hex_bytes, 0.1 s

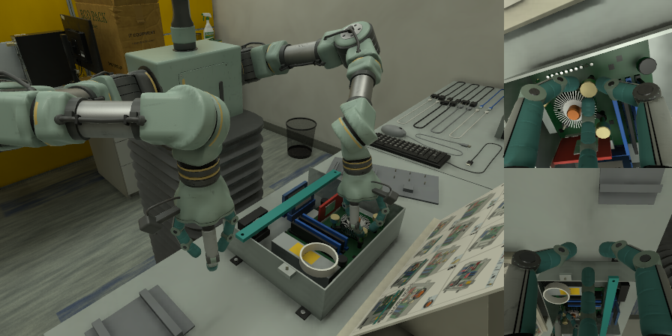R -80 400 400, 0 100 0, -26 0 97, 32, tips 0 -24 147, 21 12 147, -21 12 147. L 247 513 584, 19 97 -13, -55 -1 -83, 25, tips 0 19 145, 17 -11 147, -19 -10 147. Base. Camera 587, -1 51 86, 100 2 0

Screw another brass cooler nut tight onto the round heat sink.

800800800800800800C6180080080080080080080080080080080080080F81652CD0980080080080080080080C80B7FE800800800
